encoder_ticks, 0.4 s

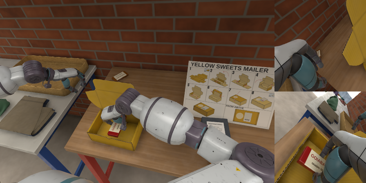R joints 84 48 -77 124 70 -55 -22, 554 -16 94, 20 -1 -98, 0 100 -1, 31, tips 21 21 153, 23 90 154, 9 55 79. L joints 88 71 -73 121 56 -46 32, 681 254 183, 15 -7 -99, -88 44 -17, 30, tips 21 -33 153, 30 -83 155, 6 -83 155. Torso joints 473. Base. Camera 103 -375 835, 65 31 -69, 31 -94 -12
2998,2592,1175,3453,2840,1427,1800,31,21,21,153,23,90,154,9,55,79,3051,2851,1220,3426,2685,1522,2415,30,21,-33,153,30,-83,155,6,-83,155,473,0,0,2048

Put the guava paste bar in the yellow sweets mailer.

2951,2580,1142,3405,2791,1485,1770,16,24,45,148,25,70,150,9,55,79,3050,2852,1219,3425,2686,1525,2414,30,22,-33,153,30,-82,155,6,-83,155,473,0,0,2048
